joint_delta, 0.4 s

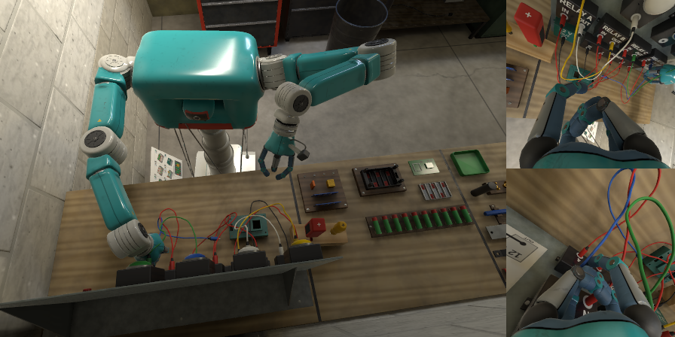R joints 97 16 -68 29 -92 95 121, 614 -94 1029, 3 0 -100, -5 100 0, 0, tips 0 22 80, 5 0 121, 0 -7 98, -6 0 122. L joints 126 90 -93 129 -82 66 50, 422 249 1194, 58 -17 -80, 76 -24 60, 0, tips 0 -22 80, 15 0 123, 0 7 98, -15 0 123. Torso joints 444. Base. Camera 712 187 1860, -42 1 -91, 0 100 1

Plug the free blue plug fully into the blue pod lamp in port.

R500497500492504514496500t500502505i498500499m500490489r504500498 L499499500498500499499500t500499505i500500500m500509489r500500500 B500500500
